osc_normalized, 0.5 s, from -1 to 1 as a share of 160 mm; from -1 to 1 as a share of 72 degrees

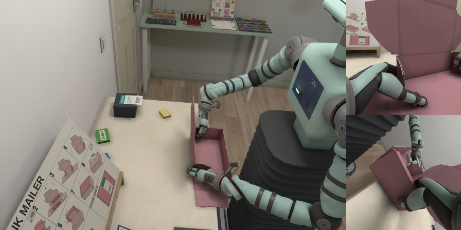R 406 -141 35, 29 9 -95, -4 100 8, 4, tips 13 39 102, 17 55 104, 4 56 104. L 404 64 9, 16 -76 -64, -98 -6 -18, 76, tips 29 4 104, 16 -86 105, 4 -83 105. Base. Camera 540 779 907, 0 -77 -64, -100 -4 6

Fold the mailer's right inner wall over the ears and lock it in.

[-0.007, 0.004, -0.088, -0.005, -0.172, -0.004, 1.00, -0.015, -0.085, 0.060, 0.002, 0.058, 0.021, -0.001, 0.034, 0.010, -0.005, 0.001, 0.003, 0.000, 0.000, 0.000, -0.86, 0.000, 0.000, 0.000, 0.000, 0.000, 0.000, 0.000, 0.000, 0.000, 0.000, 0.000, 0.000]
